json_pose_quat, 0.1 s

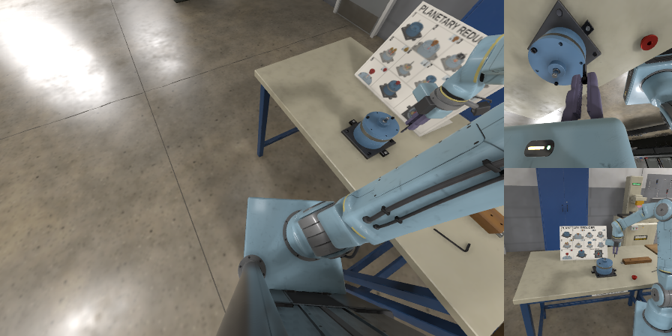R 367 -278 1028, 0 -1 -100, -100 -5 0, 9. Camera 1 188 1428, 43 3 -90, 6 -100 0
{"arm": {"position": [0.367, -0.278, 1.028], "rotation": [0.003, 0.725, -0.689, 0.004], "gripper": 0.009}}

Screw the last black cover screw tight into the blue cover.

{"arm": {"position": [0.380, -0.264, 1.015], "rotation": [-0.001, 0.779, -0.627, 0.001], "gripper": 0.000}}
